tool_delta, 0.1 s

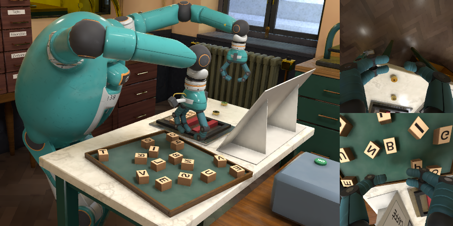R 87 450 1042, -1 100 1, -58 -1 82, 38, tips 0 -28 130, 12 27 131, -12 27 131. L 313 442 1667, 0 100 0, 92 0 -39, 28, tips 0 23 130, 12 -22 131, -12 -22 131. Base. Camera 523, 2 34 94, 100 -6 0

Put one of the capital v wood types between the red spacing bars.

R471443510501499527501t500500500i500500500m500500500 L500500500500500500499t500501500i500500500m500500500 B500500500
